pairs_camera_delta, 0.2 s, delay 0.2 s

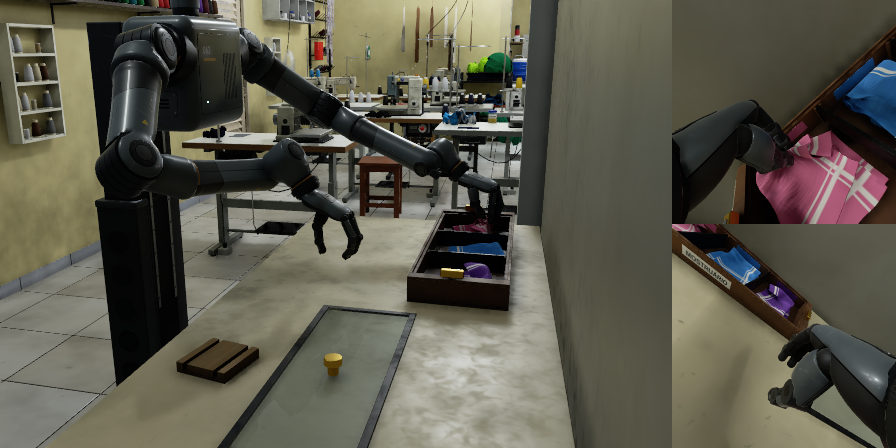R 0 53 1387, 1 96 26, 96 7 -28, 44, tips 17 16 123, 26 77 124, 6 77 124, -15 78 121. L 412 -16 1721, 23 96 16, -87 13 47, 1, tips 14 -34 125, 24 -51 125, 6 -53 126, -13 -48 122. Base. Camera 501, -1 -97 -26

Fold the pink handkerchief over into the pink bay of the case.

R: position x=-1 y=+0 z=+0 grip=-1 thumb thumb_x=+0 thumb_y=+0 thumb_z=+0 index index_x=+0 index_y=+0 index_z=+0 middle middle_x=+0 middle_y=+0 middle_z=+0 ring ring_x=+0 ring_y=-1 ring_z=+0 | L: position x=+2 y=+30 z=+8 rotation rx=+0.1 ry=+0.0 rz=-0.3 grip=-1 thumb thumb_x=+5 thumb_y=-25 thumb_z=-8 index index_x=-1 index_y=+13 index_z=-5 middle middle_x=+0 middle_y=+8 middle_z=-4 ring ring_x=+0 ring_y=+1 ring_z=+0 | base forward=+0 left=+0 turn_left=+0.0
